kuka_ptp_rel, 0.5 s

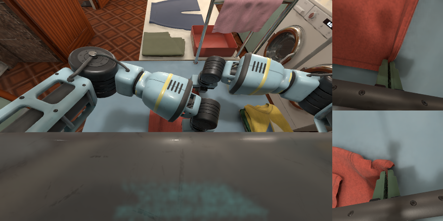R joints 97 38 -90 104 55 -77 74, 540 -170 836, 33 -2 -94, -6 -100 0, 4. L joints 106 -9 -107 99 79 -75 111, 300 -118 821, 0 -1 -100, 0 -100 1, 2. Torso joints 429. Base. Head 0 63. Camera 165 0 1318, 45 0 -89, 0 -100 0

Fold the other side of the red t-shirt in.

R: PTP_REL {A1 3.76, A2 2.02, A3 0.45, A4 2.56, A5 4.22, A6 0.20, A7 -6.73}
R: GRIP(6.4)
L: PTP_REL {A1 1.25, A2 1.14, A3 1.26, A4 2.00, A5 0.93, A6 -1.01, A7 0.41}
L: GRIP(0.0)
